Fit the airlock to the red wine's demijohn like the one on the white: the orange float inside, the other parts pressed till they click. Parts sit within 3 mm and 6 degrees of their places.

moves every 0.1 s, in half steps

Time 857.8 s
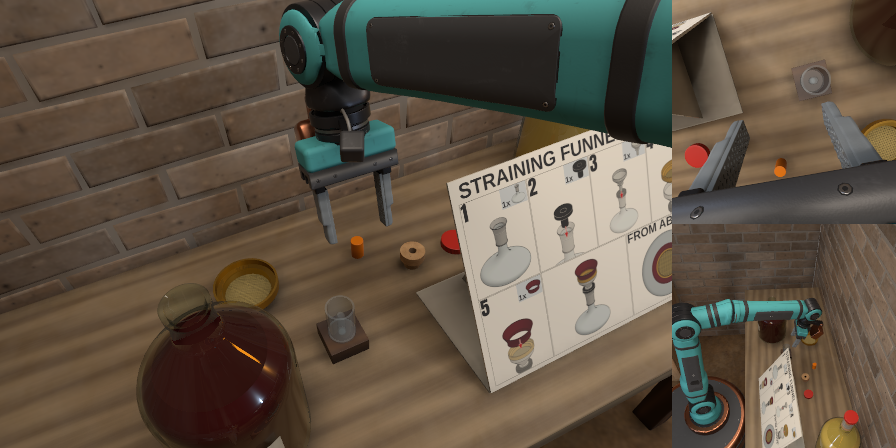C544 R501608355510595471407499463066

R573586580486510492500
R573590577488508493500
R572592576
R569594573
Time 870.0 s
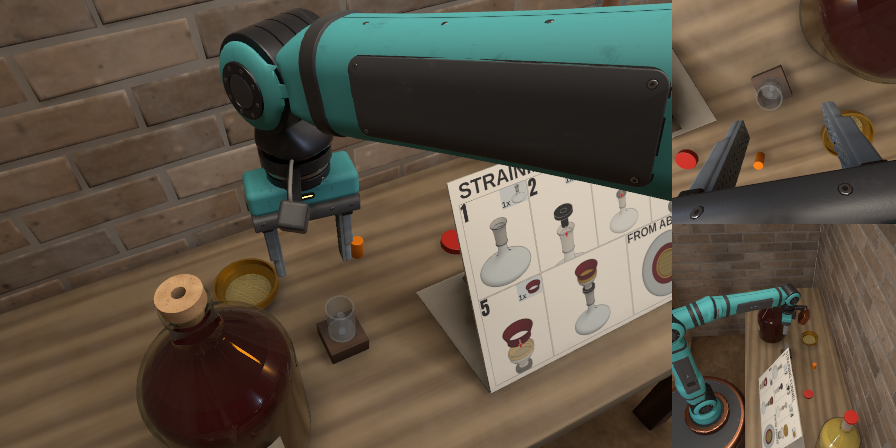C544 R486605339501600496404500473066

R535624530
R531614523506498502500
R521592514
R512568508
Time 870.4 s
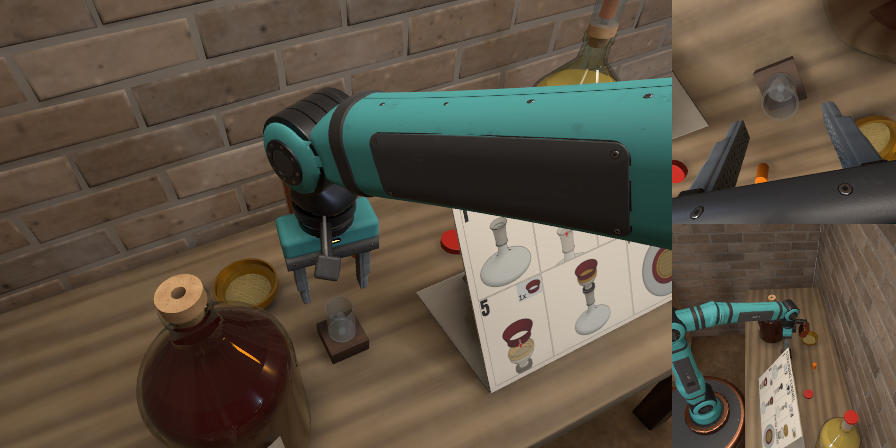C544 R491623343500600500404500472066

R508538502
hold
R502504499
hold
hold
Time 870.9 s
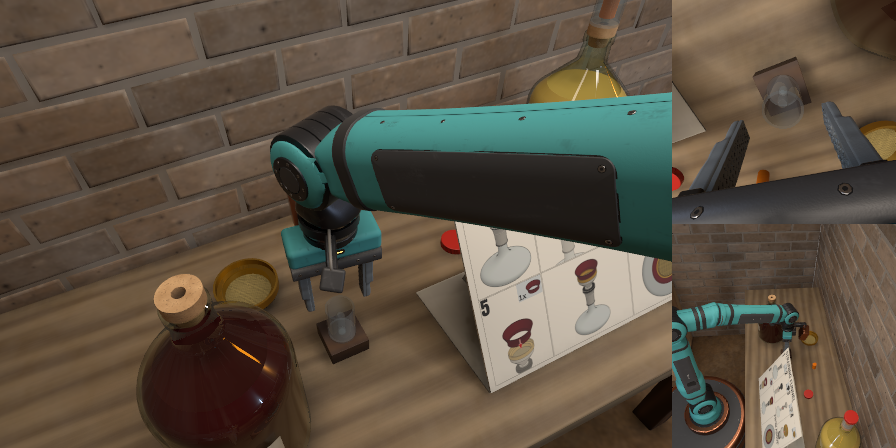C544 R491627343500600500404500472066

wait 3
R501498498
hold
hold
R502508501
R502522501
R502538501
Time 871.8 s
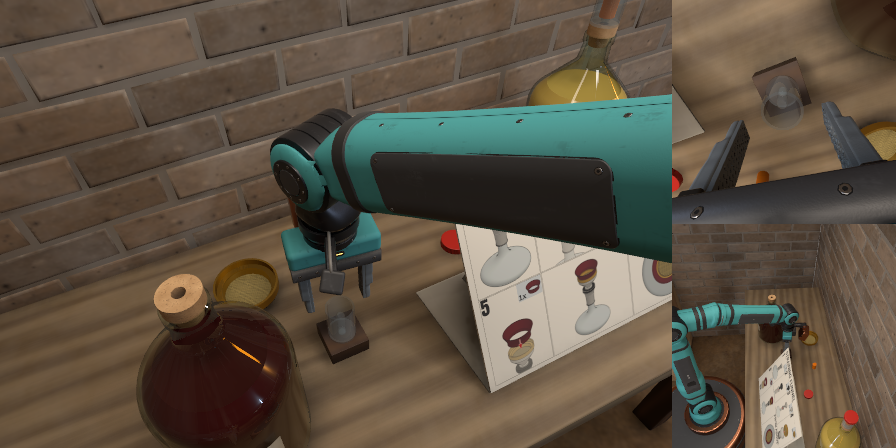C544 R491628343500600500404500472066

R502548499
R502548499
R502542499
R502530499
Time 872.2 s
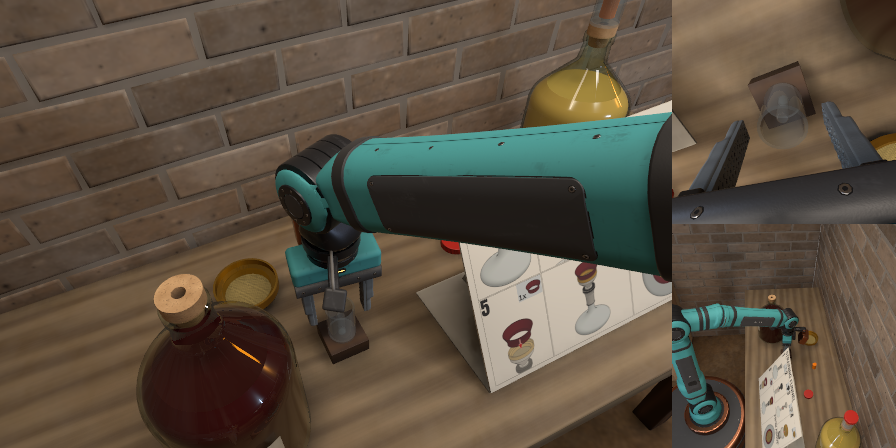C544 R491636343500600500404500472066

R502520501
R502512499
hold
hold
